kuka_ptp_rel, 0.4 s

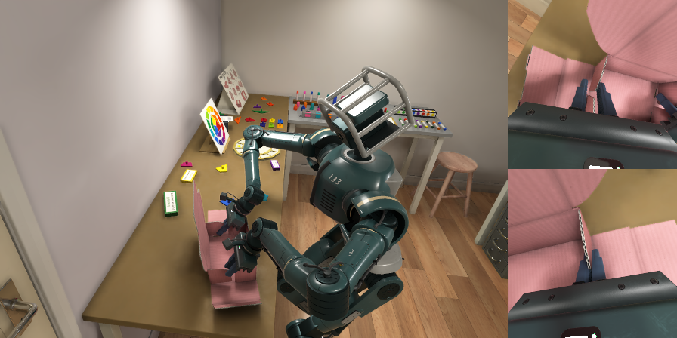R joints 86 34 -112 118 -144 72 -81, 473 -100 26, 61 2 -79, 4 -100 0, 2. L joints 99 49 -110 126 -122 65 -89, 450 150 92, 48 -11 -87, 5 -99 15, 19. Torso joints 303. Base. Camera 494 873 916, -12 -84 -52, -99 11 5

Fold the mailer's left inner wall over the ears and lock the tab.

R: PTP_REL {A1 -0.01, A2 0.05, A3 -0.01, A4 0.02, A5 -0.03, A6 -0.04, A7 0.00}
R: GRIP(0.1)
L: PTP_REL {A1 -0.34, A2 24.40, A3 0.53, A4 -0.80, A5 17.66, A6 -15.48, A7 -28.01}
L: GRIP(7.0)
